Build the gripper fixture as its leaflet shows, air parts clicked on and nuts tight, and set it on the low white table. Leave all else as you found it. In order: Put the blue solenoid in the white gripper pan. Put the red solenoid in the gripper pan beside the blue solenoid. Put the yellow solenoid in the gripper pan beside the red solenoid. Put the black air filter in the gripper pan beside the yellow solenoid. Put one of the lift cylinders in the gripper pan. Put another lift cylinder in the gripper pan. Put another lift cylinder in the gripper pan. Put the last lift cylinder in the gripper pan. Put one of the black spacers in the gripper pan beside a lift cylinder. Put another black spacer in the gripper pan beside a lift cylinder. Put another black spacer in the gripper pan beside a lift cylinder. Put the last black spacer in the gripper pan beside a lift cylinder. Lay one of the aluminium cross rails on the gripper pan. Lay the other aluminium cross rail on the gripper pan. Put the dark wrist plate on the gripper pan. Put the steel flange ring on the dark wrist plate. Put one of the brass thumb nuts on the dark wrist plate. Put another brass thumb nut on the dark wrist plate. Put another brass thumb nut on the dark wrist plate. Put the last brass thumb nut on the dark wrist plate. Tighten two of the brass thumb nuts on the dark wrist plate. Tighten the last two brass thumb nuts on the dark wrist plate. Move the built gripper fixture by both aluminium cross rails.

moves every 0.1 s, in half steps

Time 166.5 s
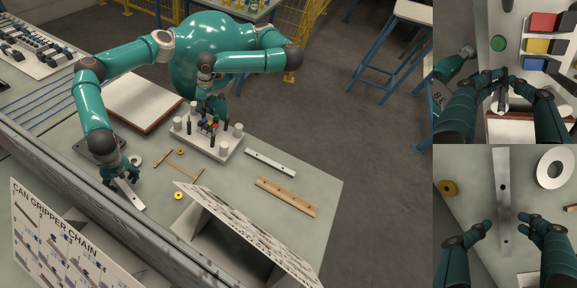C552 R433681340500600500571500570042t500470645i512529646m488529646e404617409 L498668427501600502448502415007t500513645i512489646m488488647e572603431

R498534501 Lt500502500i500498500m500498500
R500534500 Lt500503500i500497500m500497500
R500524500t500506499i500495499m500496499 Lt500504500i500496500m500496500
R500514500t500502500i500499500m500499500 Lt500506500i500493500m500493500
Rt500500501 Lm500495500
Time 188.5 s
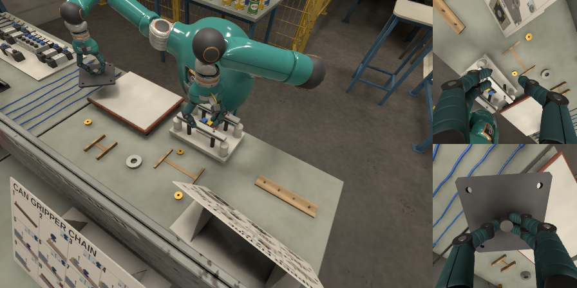C552 R378653461500600500595500531014t500485645i512515646m488516646e381598536 L499620364500600500405499470046t500532645i512469646m488469647e568585383

hold
R509480495500498500500 L507488496
R520464487500496500500 L517480493
R548466467500490500500 L541502484
R578480447500484500500 L563534474
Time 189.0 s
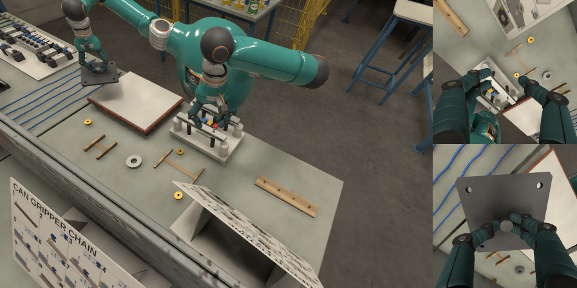C552 R385647456500600500593500536014t500485645i512515646m488516646e379598532 L505620362499600500405499470046t500532645i512469646m488469647e571585383

R594488434501482502500 L570550470
R597492432501482502500 L567552472
R599494431500482500500 L554550477
R599494431499482498500e481514367 L541546484
R599494431499482498500i500482492m500480491e496506365 L526540490
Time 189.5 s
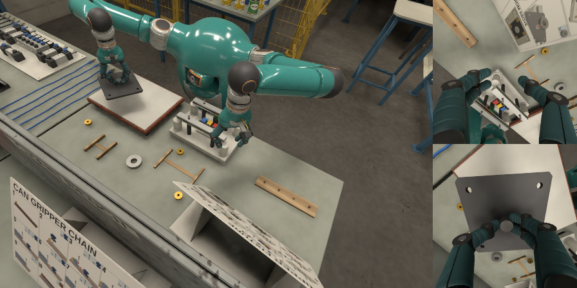C552 R413646437500600500586501551014t500485645i512515646m488516646e370603500 L520633356499600500405499470046t500532645i512469646m488469647e586593384

R599492431500482500500e511504359 L515534494
R599494431500480500500e528504356 L505522497
R599494431500480500500e540500366 L502514499
R601492430499482498500e552498375
R601492430499482498500e564494384 L498500501500500500500
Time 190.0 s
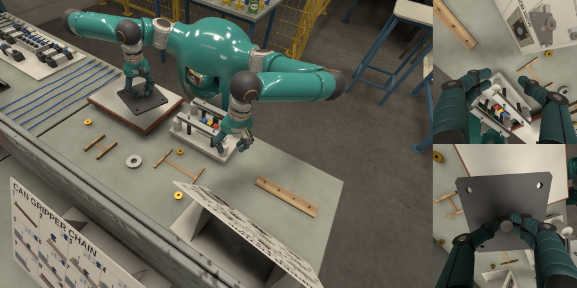C552 R441645418500600500575500566014t500485645i512515646m488516646e379603462 L521638355500600500405500470046t500532645i512469646m488469647e588595385

R602496432500482500500e572498391
R599494431499482498500e578492406 L500498500
R599494431499480498500e582492418
R600492433497480499500e590472432
R595494436499482498500e590472443
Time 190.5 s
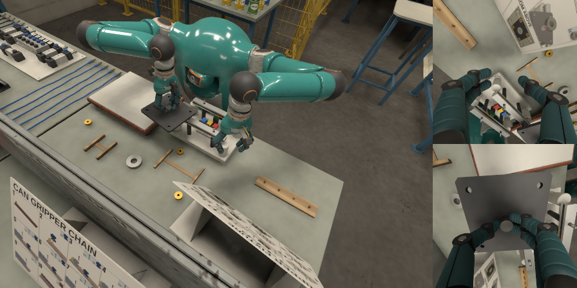C552 R469644400500600501562500578014t500485645i512515646m488516646e402600436 L521638355500600500405500470046t500532645i512469646m488469647e588595385

R585492439499484498500e587484450 L501500502
R576494447499486498500
R563494456497488499500
R547494465497490499500
R536494473
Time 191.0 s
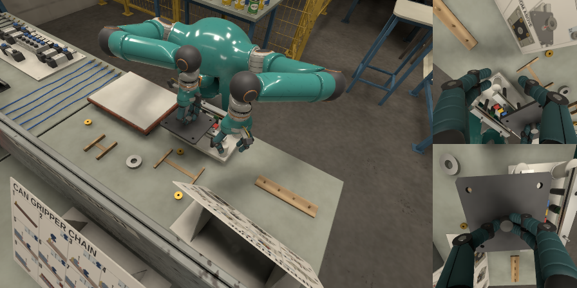C552 R487644387500600501553499585014t500485645i512515646m488516646e423598426 L521638355500600500405500470046t500532645i512469646m488469647e588595385

R523496483499498498500
R513496490
hold
hold
hold
R512498518
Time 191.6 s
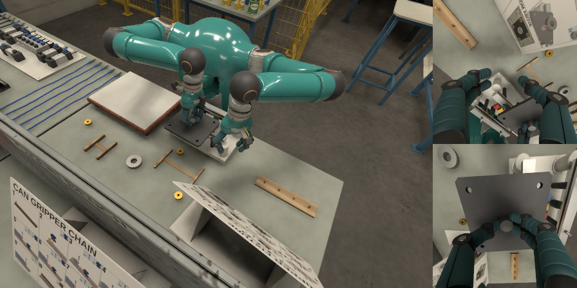C552 R490644386501600500553499585014t500485645i512515646m488516646e427598425 L521638355500600500405500470046t500532645i512469646m488469647e588595385

R528498537
R541500557
R549502569501500497500
R548502565
R539500554
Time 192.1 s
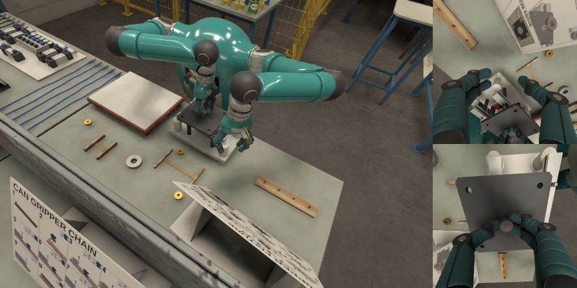C552 R500645400502600500553499585014t500485645i512515646m488516646e429597425 L521638355500600500405500470046t500532645i512469646m488469647e588595385

R527506540
R519510526
R509508511502500499500
R502504503
hold
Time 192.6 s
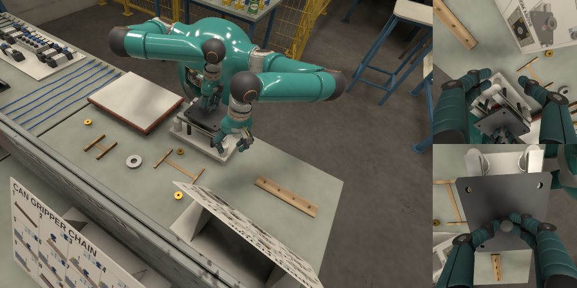C552 R505647407502600501553498585014t500485645i512515646m488516646e431597424 L521638355500600500405500470046t500532645i512469646m488469647e588595385

hold
hold
R500500500
R500504500
R500508500
R500508500
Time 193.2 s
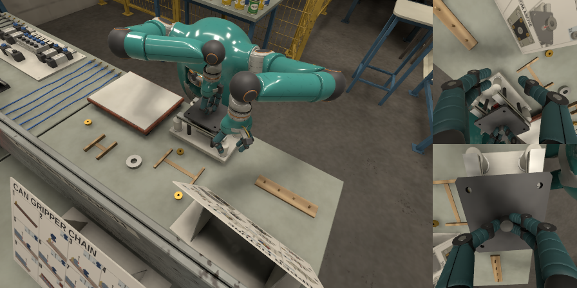C552 R505649407502600501553498585014t500485645i512515646m488516646e431598424 L521638355500600500405500470046t500532645i512469646m488469647e588595385

R500508500
R500496500
hold
hold
hold
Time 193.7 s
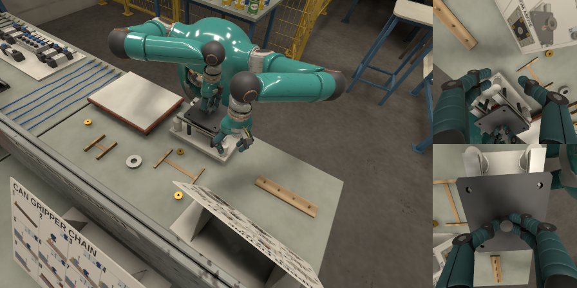C552 R505649407502600501553498585013t500485645i512515646m488516646e431598424 L521638355500600500405500470046t500532645i512469646m488469647e588595385

hold
hold
R500492500
R500486500499500498500
R500486500
hold
